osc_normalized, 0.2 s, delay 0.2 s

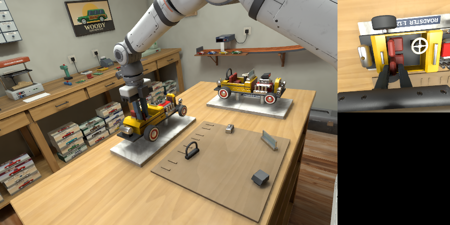R 736 -12 144, 0 0 -100, 0 -100 0, 20. Camera 213 403 451, 62 -66 -43, -77 -62 -15

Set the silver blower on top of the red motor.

[-0.007, -0.008, 0.108, 0.000, 0.000, 0.000, 0.64]
